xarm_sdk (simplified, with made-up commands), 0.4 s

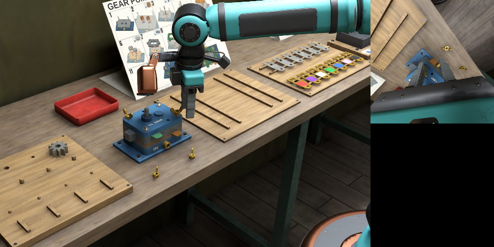R 632 -180 114, 0 0 -100, 0 100 0, 38. Camera 937 950 795, -22 -82 -53, -97 24 3
arm.set_servo_cartesian([632.2, -180.0, 114.1, -179.9, 0.0, 179.7])
arm.set_gripper_position(295)

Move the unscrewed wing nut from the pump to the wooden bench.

arm.set_servo_cartesian([654.5, -210.6, 121.6, -179.9, 0.0, 179.7])
arm.set_gripper_position(296)
